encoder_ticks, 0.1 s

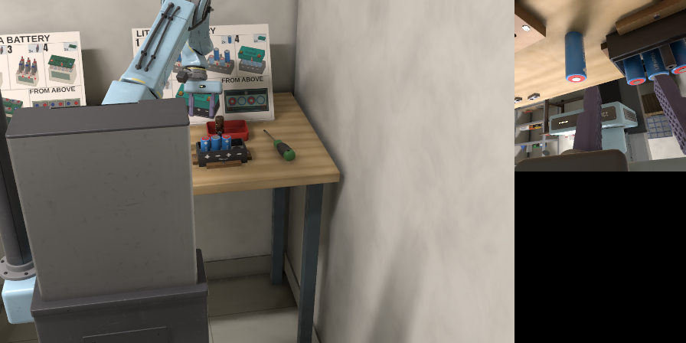R joints 31 57 19 78 -46 94 -22, 543 -194 109, -49 12 -86, -24 -97 0, 45. Torso joints 558. Camera -1031 -73 835, 85 -16 -50, -18 -98 1
2404,2693,2266,2938,1529,3117,1801,45,558

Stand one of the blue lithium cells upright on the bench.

2334,2700,2247,2962,1398,3199,1639,45,558
